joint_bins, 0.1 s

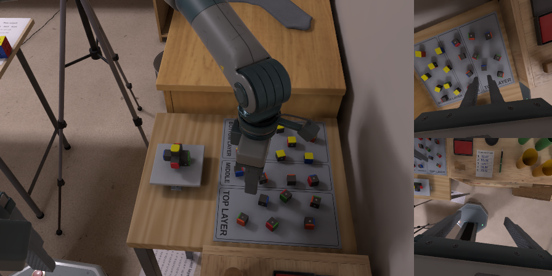R joints 100 36 -78 131 -72 98 -83, 423 -132 1196, 0 0 -100, 0 -100 0, 128. L joints 77 41 -93 93 -100 80 -134, 631 252 924, -1 0 -100, -12 -99 1, 26. Torso joints 816. Base. Camera 648 -197 1603, -14 62 -77, 98 17 -5

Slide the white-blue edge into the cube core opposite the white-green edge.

128 128 128 128 128 128 128 255 127 127 128 125 127 127 126 52 128 128 128 128
